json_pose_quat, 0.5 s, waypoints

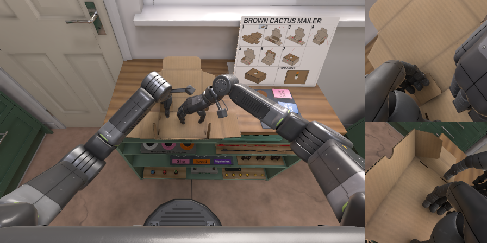R 471 -40 807, 0 0 -100, 1 100 0, 56, tips 16 12 124, 22 83 125, 4 83 125, -12 85 122, -27 84 111. L 513 62 839, -11 0 -99, -99 0 11, 60, tips 15 -9 125, 21 -83 125, 4 -84 125, -13 -85 122, -28 -87 109. Base. Head 0 55. Camera 72 0 1400, 56 0 -83, 0 -100 0
{"right": {"position": [0.471, -0.040, 0.807], "rotation": [0.000, 0.004, 1.000, 0.000], "gripper": 0.056, "thumb": [0.016, 0.012, 0.124], "index": [0.022, 0.083, 0.125], "middle": [0.004, 0.083, 0.125], "ring": [-0.012, 0.085, 0.122], "little": [-0.027, 0.084, 0.111]}, "left": {"position": [0.513, 0.062, 0.839], "rotation": [0.039, 0.707, -0.705, -0.040], "gripper": 0.060, "thumb": [0.015, -0.009, 0.125], "index": [0.021, -0.083, 0.125], "middle": [0.004, -0.084, 0.125], "ring": [-0.013, -0.085, 0.122], "little": [-0.028, -0.087, 0.109]}, "base": [0.000, 0.000, 0.000], "head": [-0.001, 0.960]}

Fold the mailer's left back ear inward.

{"right": {"position": [0.470, -0.043, 0.794], "rotation": [-0.001, 0.004, 1.000, -0.001], "gripper": 0.058, "thumb": [0.016, 0.010, 0.124], "index": [0.021, 0.084, 0.125], "middle": [0.004, 0.084, 0.125], "little": [-0.028, 0.087, 0.110]}, "left": {"position": [0.497, 0.068, 0.904], "rotation": [0.031, 0.652, -0.757, -0.022], "gripper": 0.061, "index": [0.021, -0.085, 0.126], "middle": [0.004, -0.083, 0.125], "little": [-0.027, -0.087, 0.109]}}
